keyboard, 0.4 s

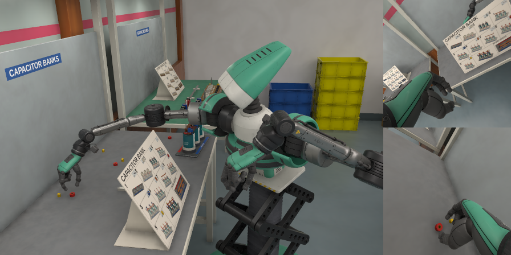R -533 735 1269, -1 100 -1, -73 -1 -68, 21, tips 15 22 124, 15 71 125, 6 43 74, -10 41 66, -21 39 59. L 120 502 844, 0 100 0, 100 0 -2, 20, tips 15 -29 124, 24 -65 125, 6 -64 125, -10 -40 66, -21 -39 59. Base. Camera 784, -1 36 93, 100 3 0

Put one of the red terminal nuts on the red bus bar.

R> a1 f17 w1 q5 L> x1
